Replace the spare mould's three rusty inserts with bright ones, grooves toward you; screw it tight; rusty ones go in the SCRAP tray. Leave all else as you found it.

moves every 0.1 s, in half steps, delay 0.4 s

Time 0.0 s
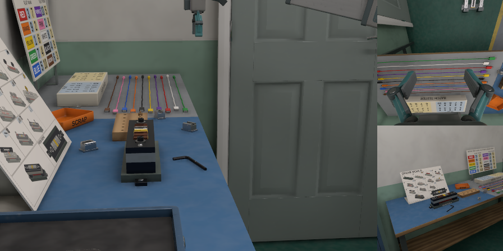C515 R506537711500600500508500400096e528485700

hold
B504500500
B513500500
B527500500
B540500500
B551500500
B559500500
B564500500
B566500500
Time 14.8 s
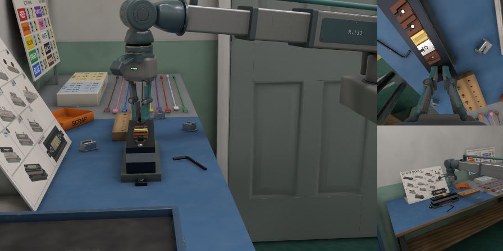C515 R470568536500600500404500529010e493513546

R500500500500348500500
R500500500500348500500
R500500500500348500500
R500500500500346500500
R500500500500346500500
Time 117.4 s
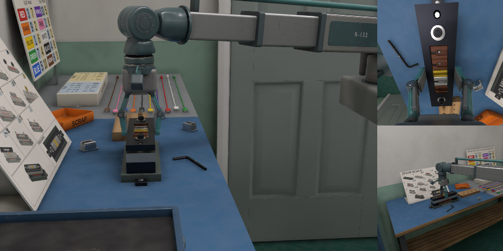C515 R472572517500600500400500492057e494516529

hold
hold
R502502498500500500518
hold
hold
hold
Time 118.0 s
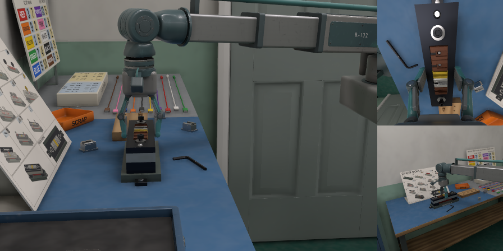C515 R472573517500600500400500492058e494518529

hold
hold
R500486502
R500462502
R497446516500514500460
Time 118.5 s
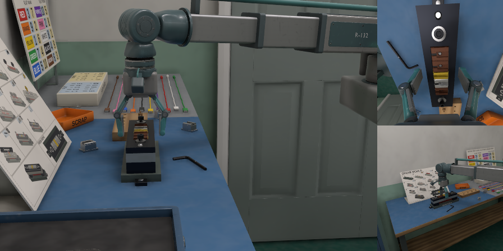C515 R472573517500600500400500492076e494518528

R496442544500542500460
R494452574500572500460
R493462598500594500500
R493482596500592500460
R494510576500572500463
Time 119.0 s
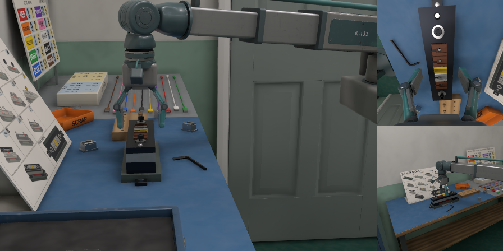C515 R472567518500600500400500496076e494514529

R495528546500546500500
R497532524
R500524508
hold
R500506500500500500480
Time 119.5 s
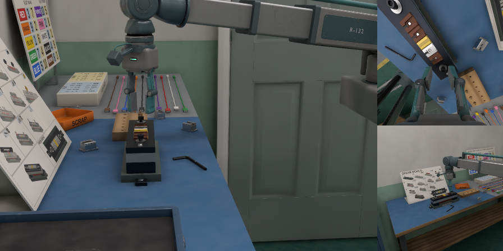C515 R471564535500600500414500551027e494510545

hold
hold
hold
hold
hold
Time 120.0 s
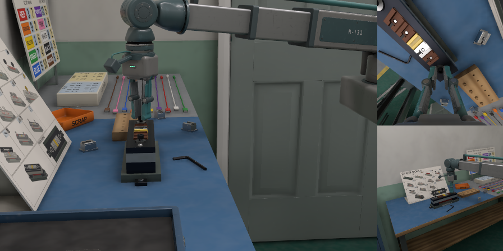C515 R470567536500600500416500554012e494512546

hold
R502498498500492500500
R502498498500452500500
R502498498500404500500
R502498498500366500500
R502498498500348500500
R502498498500342498500
R502498500500348498500
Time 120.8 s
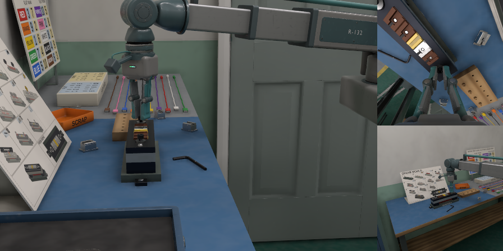C515 R470567537499600500413500550012e494512546

R502498500500388498500
hold
R502498500500474500500
hold
hold
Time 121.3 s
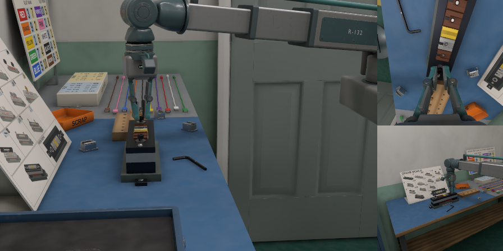C515 R470567536500600500410500457012e494512546

hold
hold
R502496500500494500500
R502496500500460500500
R502496500500424500500
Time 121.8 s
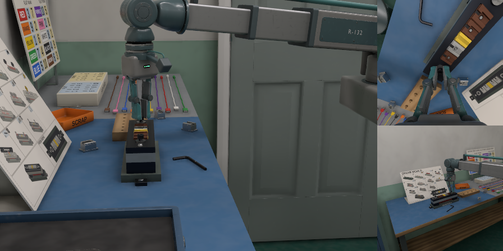C515 R470567536500600500425500433012e494512546

R500496502500394500500
R500496502500380500500
R500498500500376500500
R500500500502380500500
R500500500502412500500
hold
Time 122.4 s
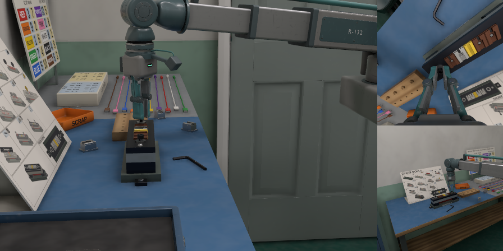C515 R471566536500600500458500409011e494512546

R500500500500480500500
hold
hold
hold
R500502500
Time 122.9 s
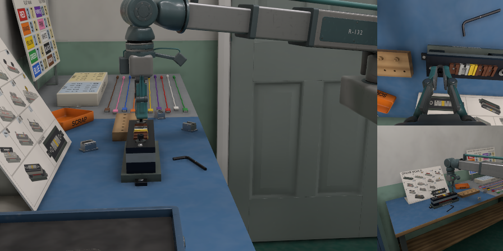C515 R471566536500600500519500402011e494512546

R500504500
hold
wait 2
R500502500500500500510
R500502500500500500508
hold
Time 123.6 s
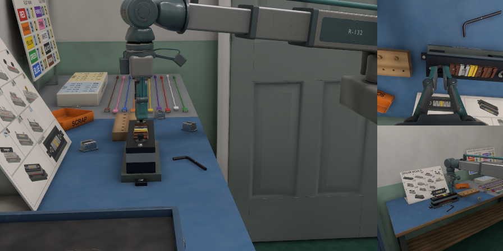C515 R471567536500600500521500402011e494512546

hold
R500496498500504500500
R501478486500516500500
R502460472500534500500
R503460446500564500500
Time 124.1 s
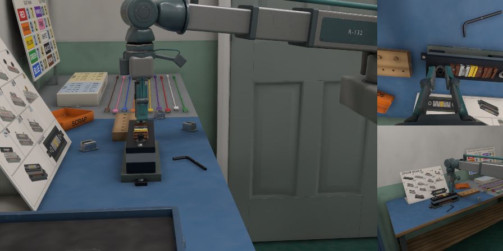C515 R471567536500600500521500402020e494513546

R506474422500594500500
R507490406500612500500
R510496400500622500500
R510498398500624500500
R510498398498624500500
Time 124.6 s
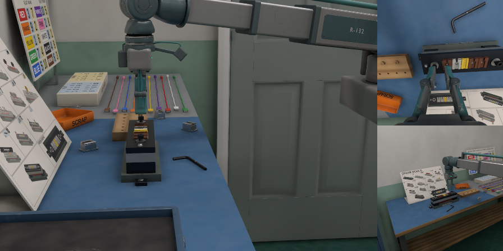C515 R471562531500600500499500400020e494509542

R508498398498624500500
R507500402498620500500
R507516418500600500500
R505534440500574500500
R504540466500544500500
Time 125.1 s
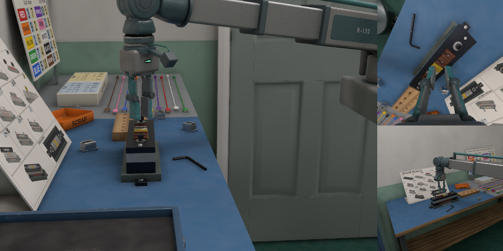C515 R473561511500600500425500433020e494507525

R501532486
R500518496
R500508498500502500480
hold
hold
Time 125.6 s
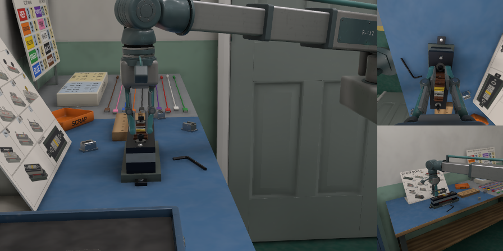C515 R474565498500600500401500485020e495510511

hold
hold
hold
hold
hold
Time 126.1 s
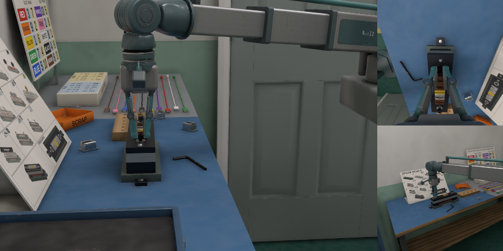C515 R474567497500600500401500487011e495512511

R502498502
R502498502500492500500
R502498502500452500500
R502498502500404500500
R502498502500368500500
R502498502500350500500
R500498500500344500500
R500498500500350500500
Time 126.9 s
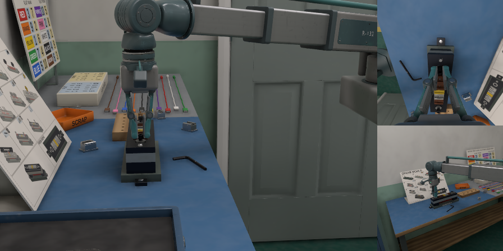C515 R474567497500600500402500481010e495512511

R500500500500390500500
R500500500
hold
R500500500500492500500
hold
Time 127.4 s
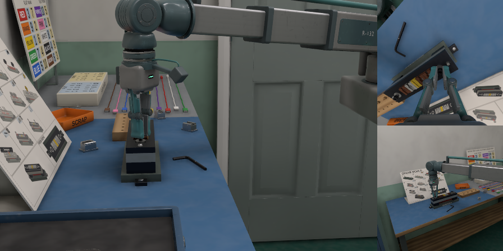C515 R474566497500600500461500408010e495512511

hold
hold
hold
hold
hold
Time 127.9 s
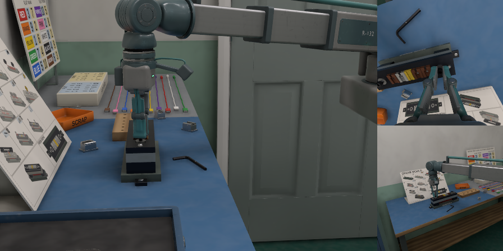C515 R474567497500600500487499401010e495512511

R499482516500532500540
R496468532500566500540
R495466552500602500540
R494478566502622500540
R494490574502634498540
R494500572500636498540
R494518564500630500533
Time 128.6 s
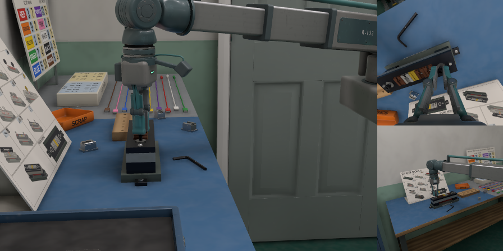C515 R474563500500600499462499408020e495509514

R495534556500616500500
R498534540502582500500
hold
hold
hold
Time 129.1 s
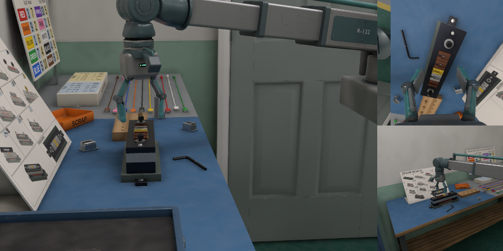C515 R472564514500600500404500473076e494510526

hold
hold
R500516500
R500532500
R500538500
R500534500
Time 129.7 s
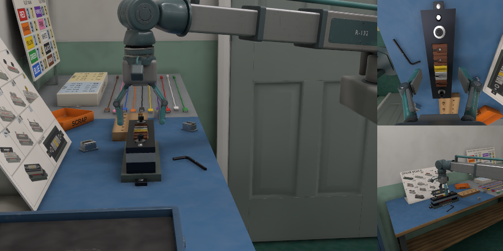C515 R472567517500600500400500492076e494512528

hold
R500510500
hold
R500502500500500500460
R500500500500500500460
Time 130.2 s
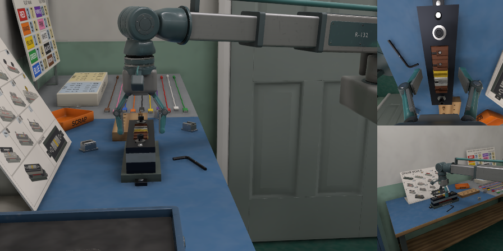C515 R472572517500600500400500492076e494517528

R500500500500500500460
R500500500500500500460
R500500500500500500460
R502500500500500500490
R502500500500500500490
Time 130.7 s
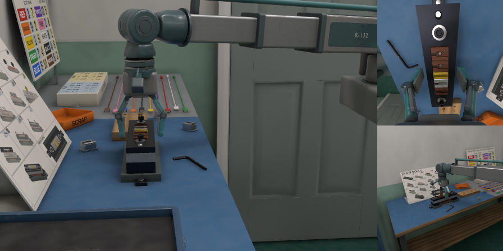C515 R472573517500600500400500492065e494518528

R502500500500500500490
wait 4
R502494500
R502490500
R502484500
R502480500
R502480500
hold
hold
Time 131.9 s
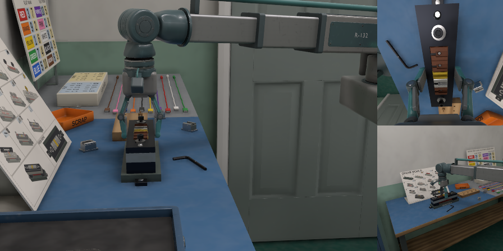C515 R472573517500600500400500492057e494517528

R502494500
R502500500
R502506500
R502510500
hold
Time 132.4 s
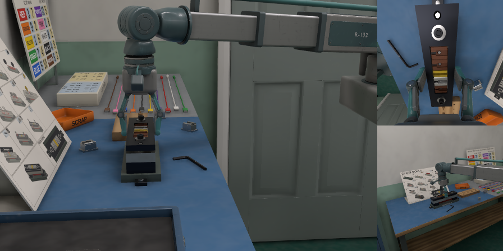C515 R472572517500600501400500492057e494516528

hold
hold
R502500502500500500518
hold
hold
hold
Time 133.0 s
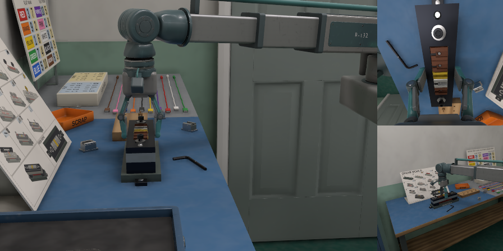C515 R472573517500600500400500492058e494518528

hold
hold
R500484500500498500500
R500456502500496500500
R497438520500472500460
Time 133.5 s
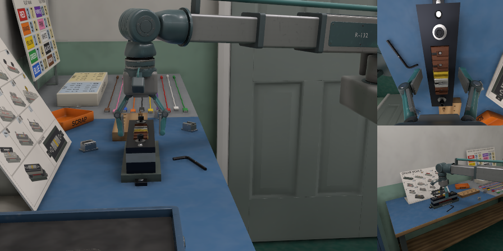C515 R472573517500600500400500492076e495518528

R495440548500432500460
R494456574500396500460
R493470590500374500460
R493488586500378500463
R494512572500398498500
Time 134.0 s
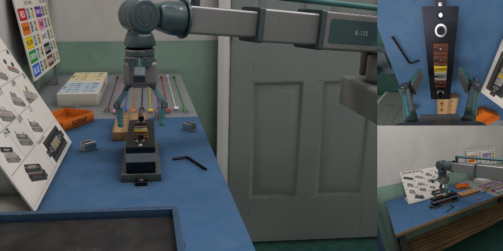C515 R472565519499600500402499479069e494511531

R495528548500428498500
R496532528502460500500
R499524510
hold
R500506500500498500480
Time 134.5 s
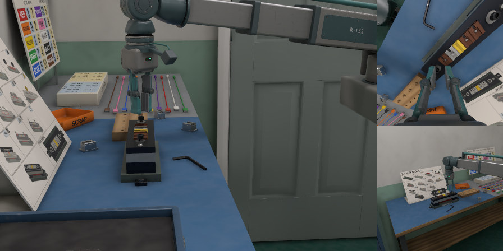C515 R471563534500600499440499420020e494509543

hold
hold
hold
hold
hold
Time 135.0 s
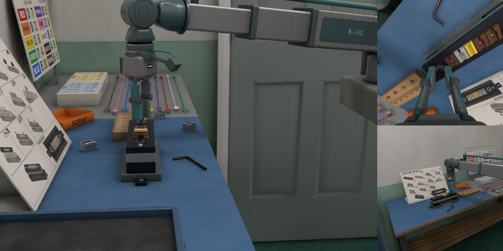C515 R471567536500600500450500413015e494513546

hold
hold
R500498500
R500494500
hold
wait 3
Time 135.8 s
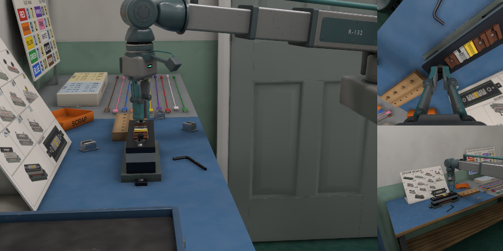C515 R471567536500600500450500413010e494512546

R500490500
R500480500
R500464500
R500450500
R500440500
R500436500
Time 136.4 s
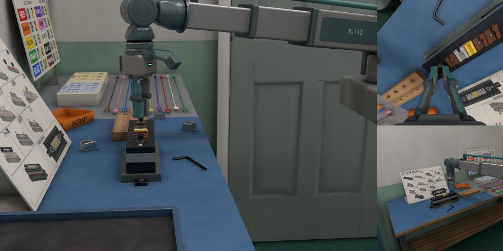C515 R470565536500600500450500413010e494511546

R500434500
R502438500
R500454500
hold
hold
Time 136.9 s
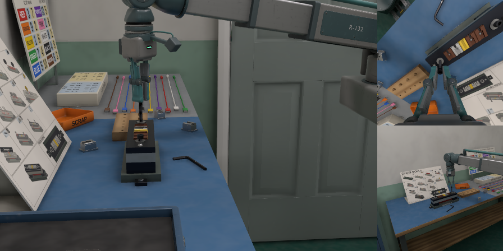C515 R471554536500600500450500413010e493501546

R500498500
hold
hold
R492492532
R482488563
R474490599
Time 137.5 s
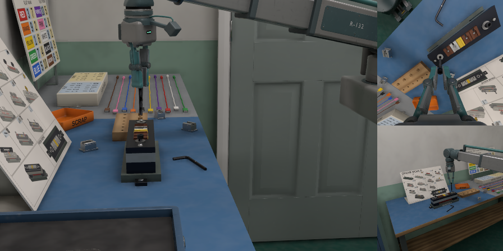C515 R471548536500600500450500413010e493496546

R469498616
R469506624
R467510626
R467512628
R467512628
R467512628
